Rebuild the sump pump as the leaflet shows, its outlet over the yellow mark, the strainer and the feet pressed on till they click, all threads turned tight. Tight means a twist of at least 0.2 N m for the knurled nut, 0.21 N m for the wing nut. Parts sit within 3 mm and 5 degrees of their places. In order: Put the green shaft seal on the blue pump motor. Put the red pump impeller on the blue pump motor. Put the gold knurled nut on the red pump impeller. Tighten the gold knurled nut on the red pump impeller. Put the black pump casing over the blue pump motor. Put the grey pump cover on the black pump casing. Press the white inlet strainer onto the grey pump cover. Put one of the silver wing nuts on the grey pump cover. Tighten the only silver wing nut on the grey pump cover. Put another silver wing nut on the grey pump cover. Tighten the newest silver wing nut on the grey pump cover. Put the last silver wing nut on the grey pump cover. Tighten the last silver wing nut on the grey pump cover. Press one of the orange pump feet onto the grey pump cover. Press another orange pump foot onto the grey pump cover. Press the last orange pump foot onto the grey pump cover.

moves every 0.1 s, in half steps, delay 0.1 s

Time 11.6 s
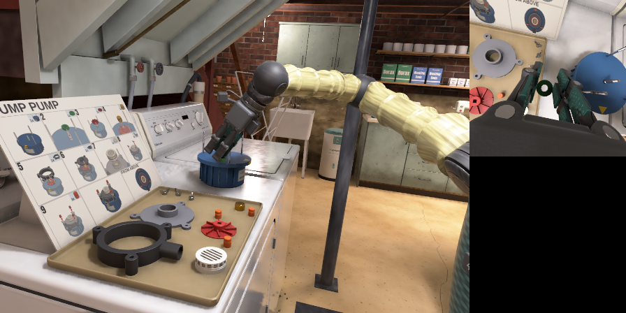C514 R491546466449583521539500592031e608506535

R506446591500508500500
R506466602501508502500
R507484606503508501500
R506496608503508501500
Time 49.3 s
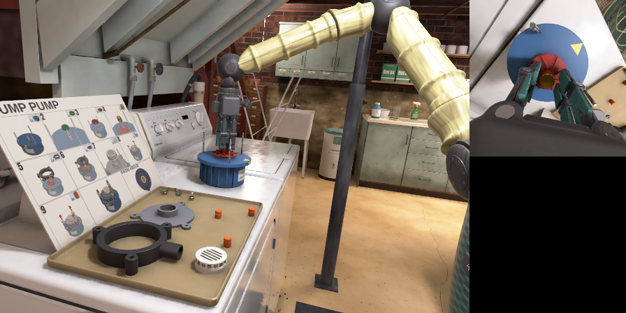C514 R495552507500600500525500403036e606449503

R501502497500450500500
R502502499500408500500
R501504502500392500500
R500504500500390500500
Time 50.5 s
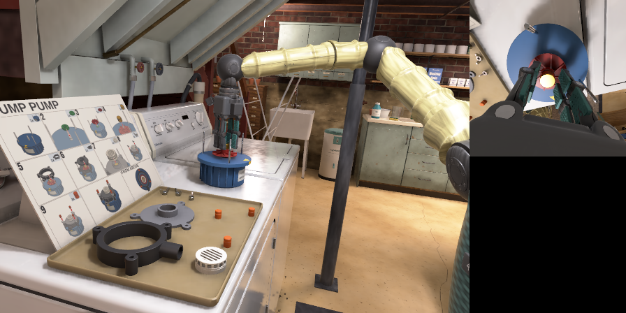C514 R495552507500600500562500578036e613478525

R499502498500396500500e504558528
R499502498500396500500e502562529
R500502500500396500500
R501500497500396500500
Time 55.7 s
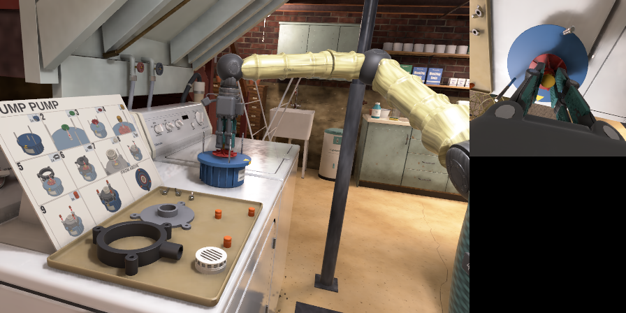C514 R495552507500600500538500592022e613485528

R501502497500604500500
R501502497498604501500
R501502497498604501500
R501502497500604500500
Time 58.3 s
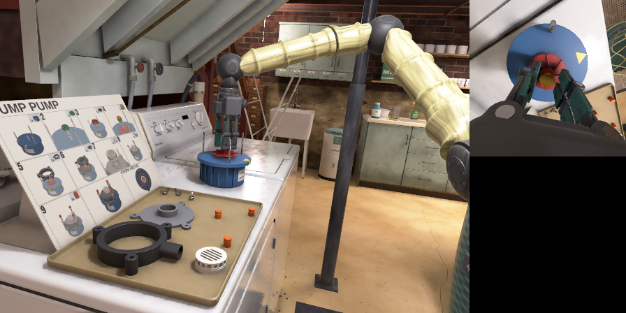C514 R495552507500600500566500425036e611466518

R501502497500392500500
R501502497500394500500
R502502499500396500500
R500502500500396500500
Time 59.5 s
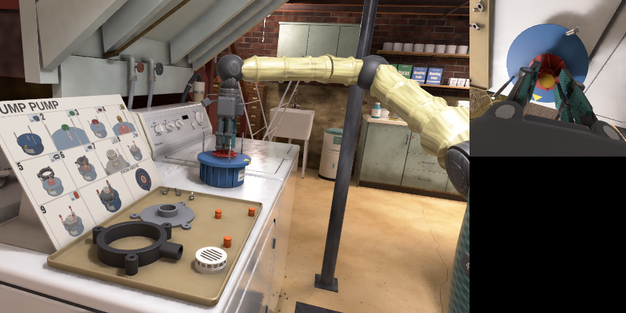C514 R495552507500600500513500599036e613490531

R499502498500398500500
R500502500500398500500
R500502500500398500500
R501502497500398500500
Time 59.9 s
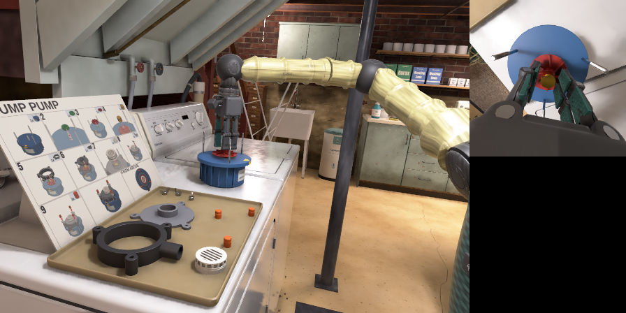C514 R495552507500600500439500579036e613494532

R499500498501398502500
R499500498501398502500
R501502497500398500500
R501502497500398500500
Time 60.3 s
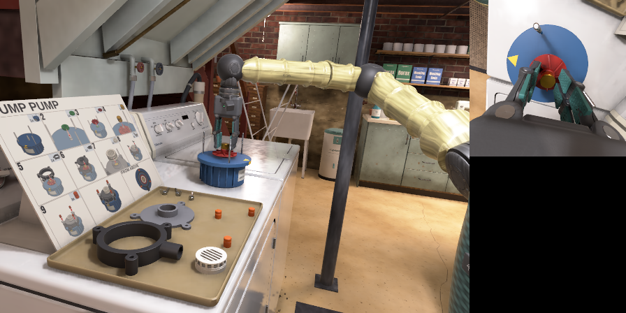C514 R495552507499600500401499514036e613497533

R499500498500398500500
R499500498502404499500
R499502498502442499500
R499500498500480500500
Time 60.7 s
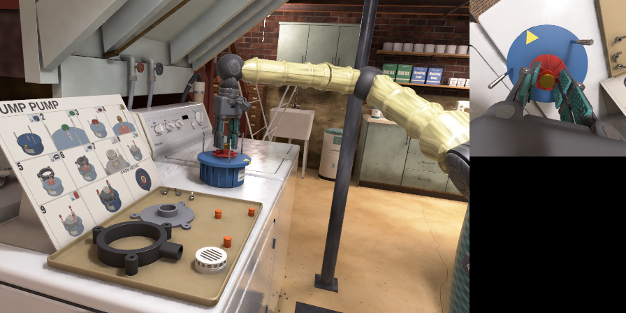C514 R495552507500600500419500442036e612499534

hold
hold
R501502497500500500474
hold
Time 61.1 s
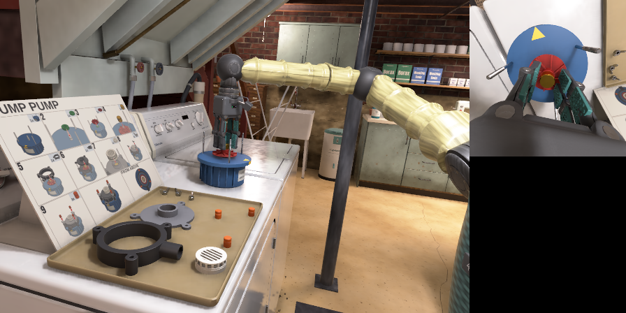C514 R495552507500600500424500434036e612500534

hold
R499500498
R499500498500508500500
R499500498500544500500
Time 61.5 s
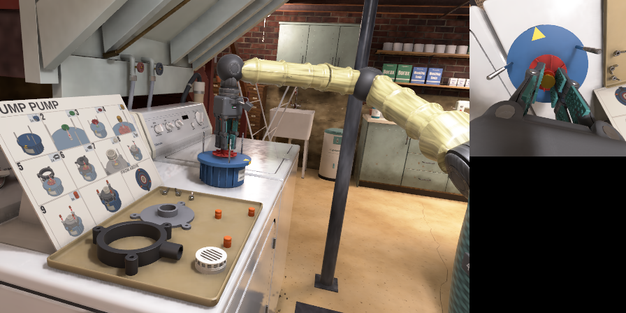C514 R495552507500600500425500434022e612500534

R499500498500582500500
R499500498500598500500
R499500498500602500500
R501500497500602500500e501492497
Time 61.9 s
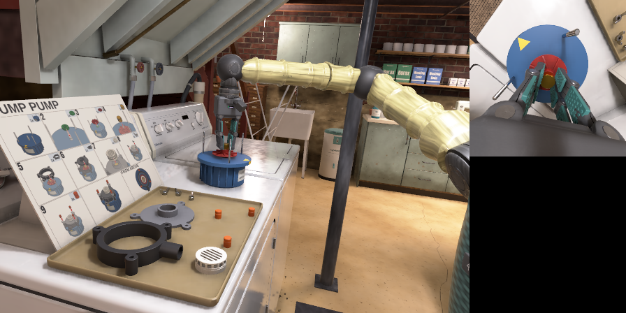C514 R495552507500600500402500481022e613498533

R501500497500602500500
R501500497500602500500
R501500497500604500500
R501500497500604500500
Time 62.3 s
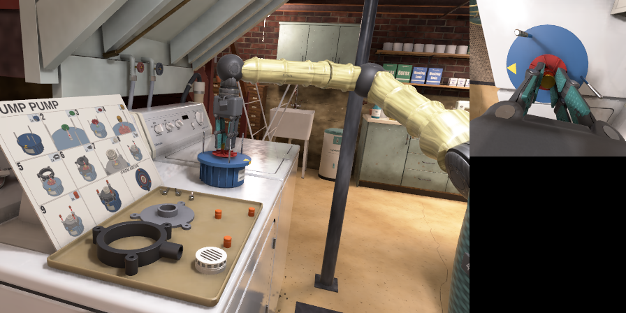C514 R495552507500600500423500563022e613495532

R501500497500602500500
R501500497500602500500
R503500497498602501500
R503500497498602501500
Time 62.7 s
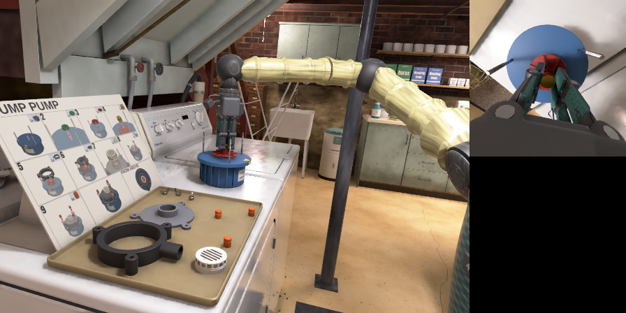C514 R495552507500600501481499598022e613492531

R503500497499602498500
R503500497499602498500e500482494
R503500497500602500500
R503500497500602500500
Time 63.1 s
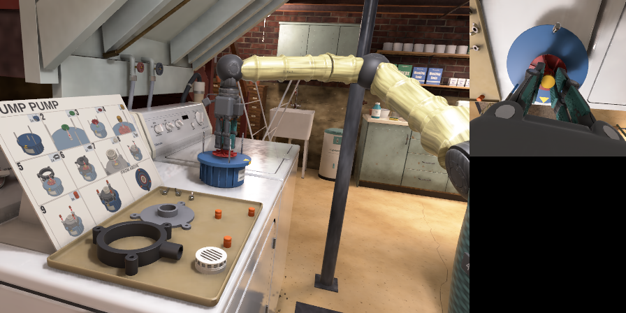C514 R495553507500600500555500583022e613489530

R502500495498602501500
R501500496498602501500
R501500496500604500500
R501500496500602500500
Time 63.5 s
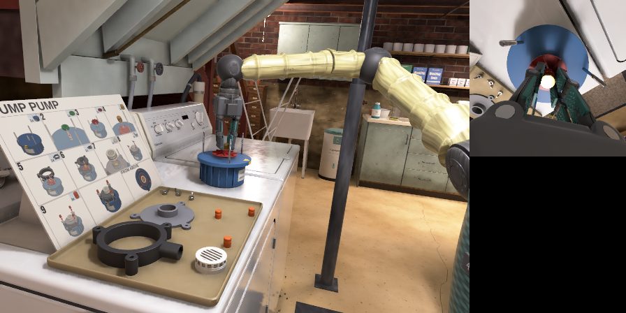C514 R495553507500600500599500510022e613482527

R501500496500602500500
R501500496500604500500
R499500496500602500500
R499500496500576500500e497474484
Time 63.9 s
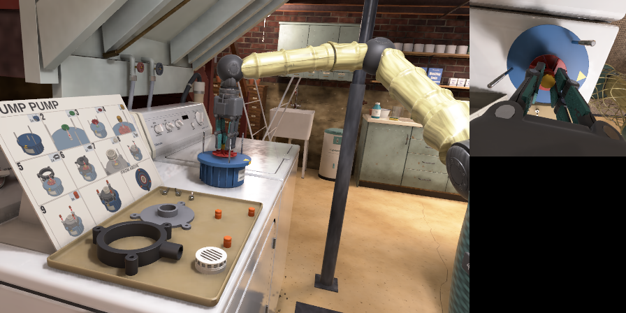C514 R495553507500600500577500437022e613474523

R499500496500544500500
R499500496500528500500
R499500496500526500500
R499498496500526500500
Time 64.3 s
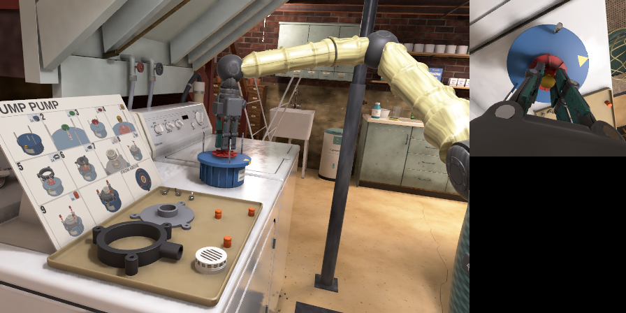C514 R495553507500600500551501414022e612471521

R499498496500524500500
R499498496500524500500
R498500494497524499500e492468477
R498500494497522499500e485432452
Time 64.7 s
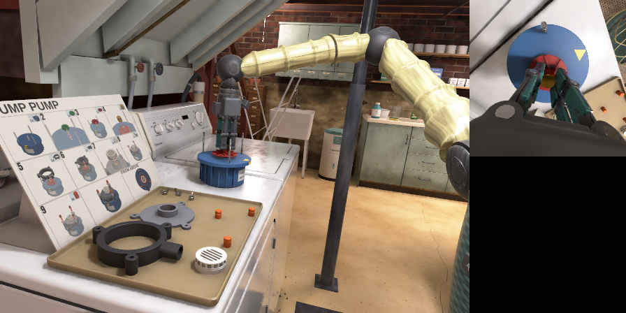C514 R495553507500600501536501407022e612469520

R499498496500514500500
hold
hold
hold
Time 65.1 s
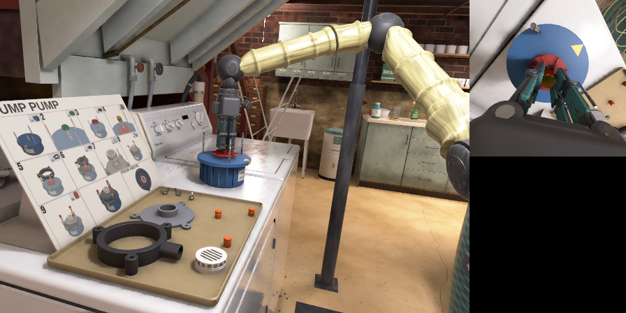C514 R495553507500600500526500403022e610461514

hold
hold
hold
R499498496500500500514
hold
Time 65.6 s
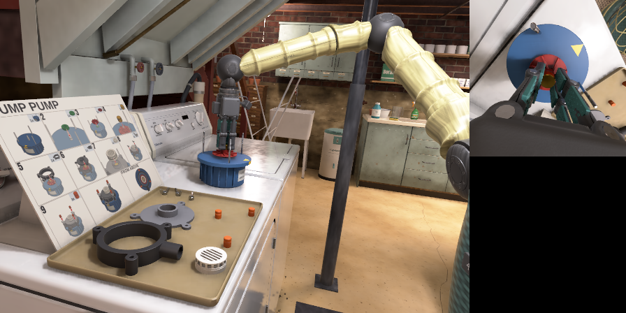C514 R495553507500600500525500403022e610461514

hold
hold
R500502500500492500500
R500502500500458500500
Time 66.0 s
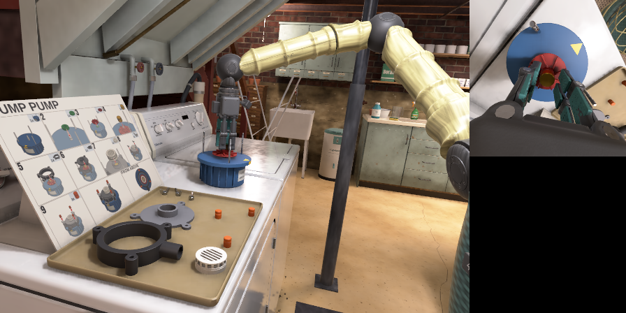C514 R495552506500600500525500403036e610461514

R502504499500424500500
R502504499502410499500
R499502498501418502500
R499500498500452500500
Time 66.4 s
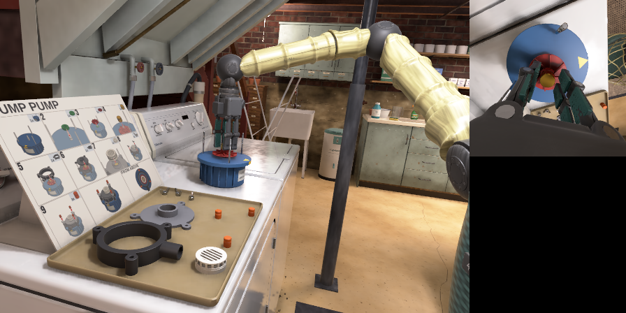C514 R495553507500600500567500426036e611467518

R501502497
hold
hold
R500500500500500500474
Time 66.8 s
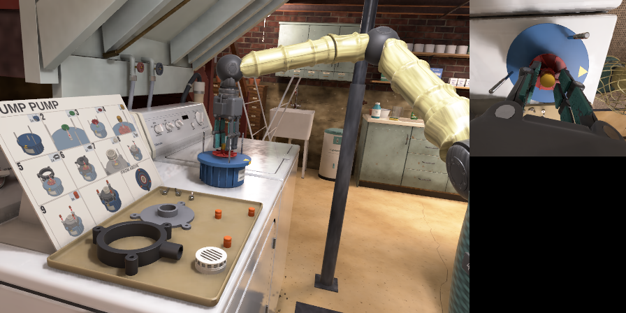C514 R495553507500600500582500442036e612470520

hold
hold
hold
R501500497500508500500
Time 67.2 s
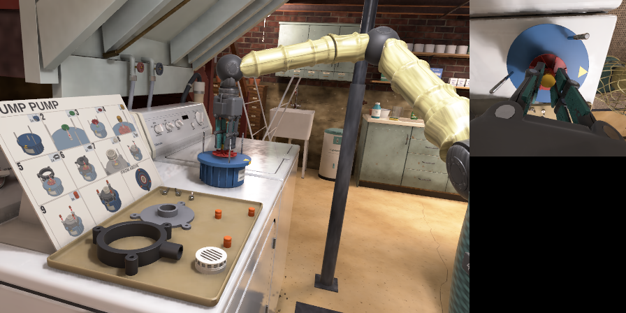C514 R495553507500600500582500442022e612470520

R501500497500534500500
R501500497500560500500
R499500498500572500500
R499500498500570500500
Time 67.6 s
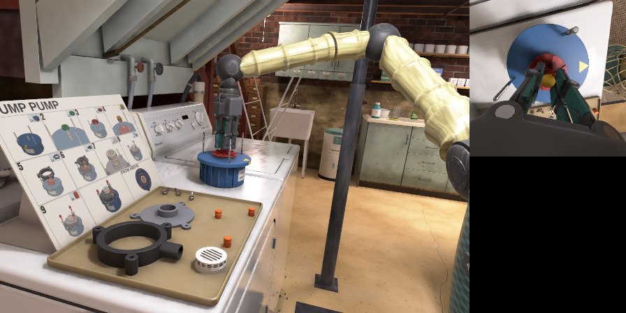C514 R495553507500600500566500425022e611467518

R499500498500544500500
hold
hold
R499500498500504500513
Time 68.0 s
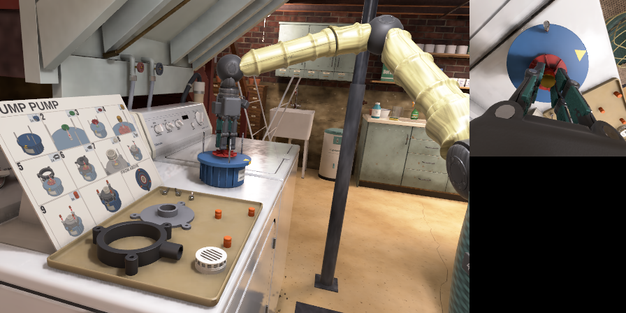C514 R495553507500600500541500409023e610462515

hold
hold
R501502497
R501498497
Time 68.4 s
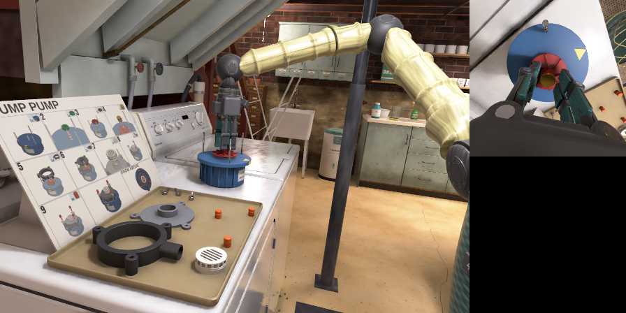C514 R494552507500600500539500408036e610462515

R499476498
R499454498
R501436496
R497434484501490502497
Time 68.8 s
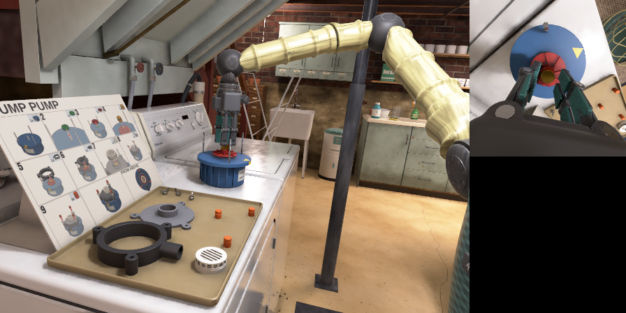C514 R494547507500600500539500408036e611460514

R482450455503466508500
R467468425503442514500e494504502
R459488406505428515500e485512505
R458502398508422516500
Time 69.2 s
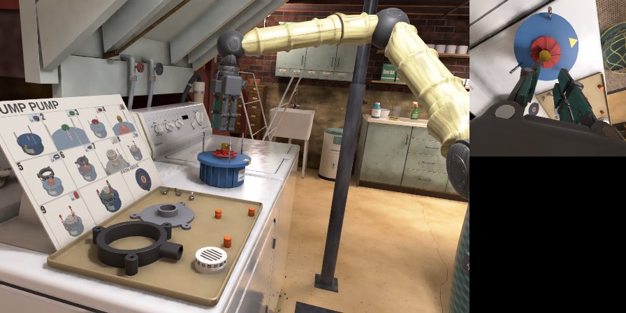C514 R491536497494600500560504420033e612458512

R457512396510420518500
R457516394511420519500
R457524396513422519500
R458530398517424517500
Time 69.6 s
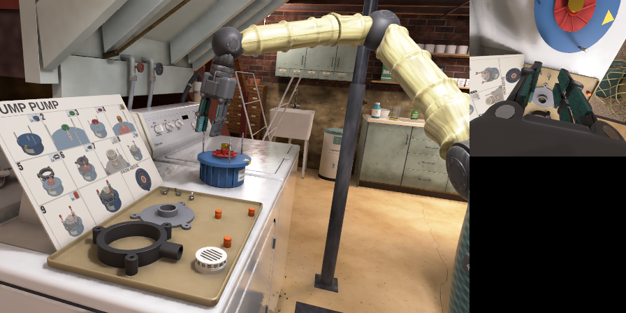C514 R481537475481598501593518469033e605460512

R458534398519424519500
R458536398522424520500
R461536399524426519500
R459536400526426519500
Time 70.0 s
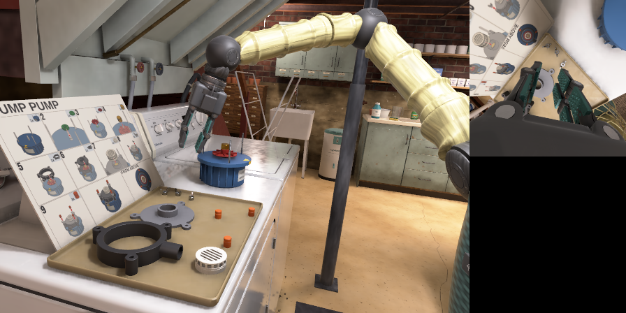C514 R472544453468595501591530528033e593460508

R458534398529428517500
R458536398532428519500
R459536400534430518500
R459534400536432517500
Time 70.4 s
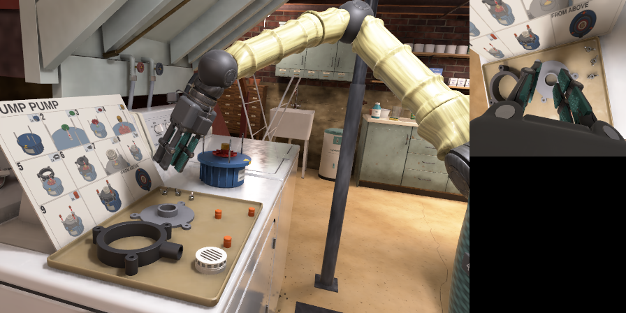C514 R463551431456590501558527577033e579457498

R459536402538434518500
R463540407538438517500
R476546436525458512500
R487550469513478506500
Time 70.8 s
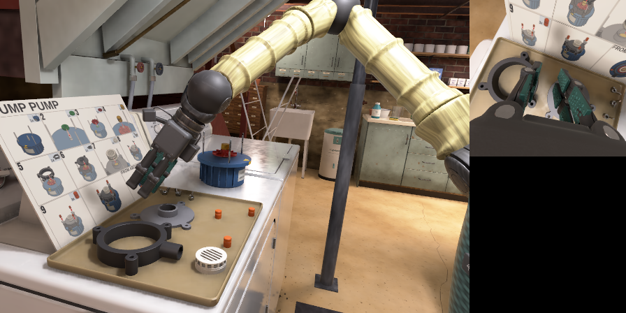C514 R454558410445583501511506599033e563454483

R497542491
R499528498501498502500
R501516497
R499508498
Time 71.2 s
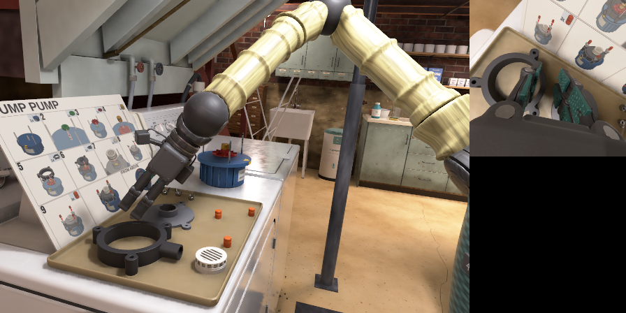C514 R453567406442582501501500600033e556456479

R500506500
hold
hold
hold
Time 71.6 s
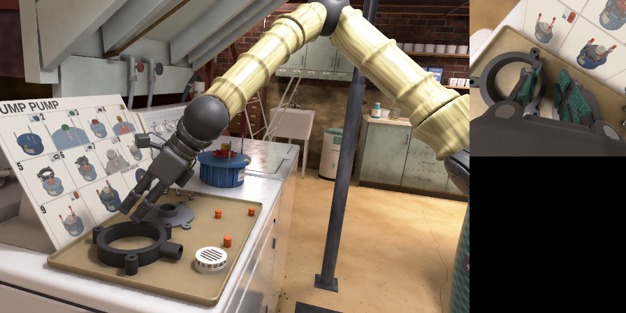C514 R453568405442582500501500600033e556456479

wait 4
R500502500
hold
hold
R502504499
R502514499
R502524499
R499528498
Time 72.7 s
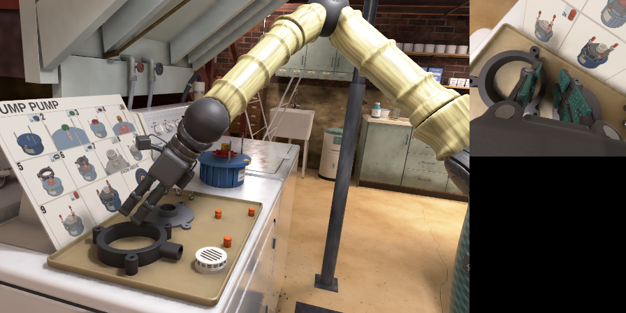C514 R453570406442581500501500600033e555458479

R499526498
R502516499500498500500
R502508499
hold
